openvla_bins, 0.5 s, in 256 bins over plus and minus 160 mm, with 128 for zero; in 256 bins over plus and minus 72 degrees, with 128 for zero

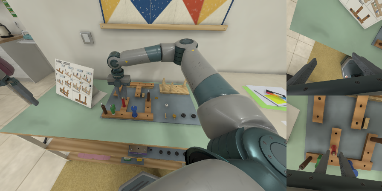R -142 10 660, 0 73 69, 100 5 -5, 33. L -568 55 425, 0 73 69, 88 -32 34, 128. Base. Head -28 43. Camera 585, 0 -73 -69

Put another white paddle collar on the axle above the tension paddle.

204 119 126 128 128 128 75 128 128 128 128 128 128 255 128 128 128 128 128
